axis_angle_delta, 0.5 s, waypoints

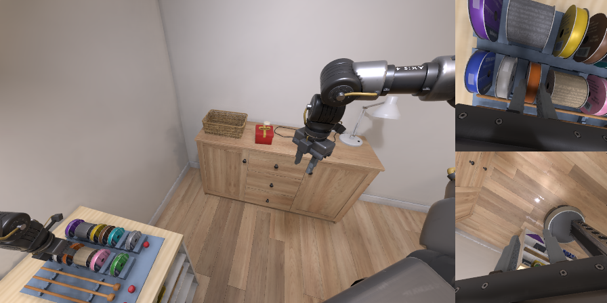R 446 -415 401, 0 0 -100, -98 -18 0, 40. L 593 473 74, 12 -7 -99, -50 -87 0, 18. Base. Head -19 39. Camera 131 -28 810, 73 -25 -63, -33 -94 0

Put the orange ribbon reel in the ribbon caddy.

left position: -0.1 0.1 2.9; rotation: 0.32 -0.41 0.85 0.6; gripper: 1.0
base: 0.0 0.0 0.0
